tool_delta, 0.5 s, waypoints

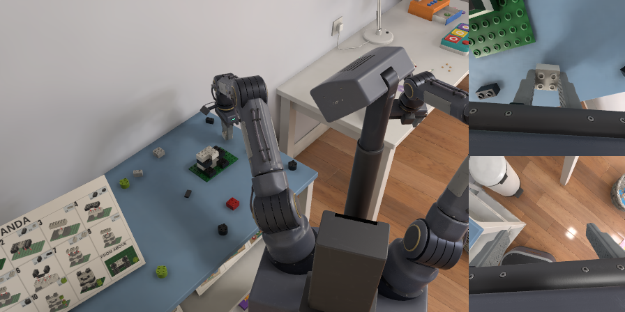R 490 974 1182, -1 92 39, 100 1 2, 110. L -63 1151 1366, 0 100 0, -44 0 90, 30. Base. Camera 1193, -2 68 73, 100 3 0

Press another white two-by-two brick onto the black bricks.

R500500500500500500500 L558443432500500472470 B500500500
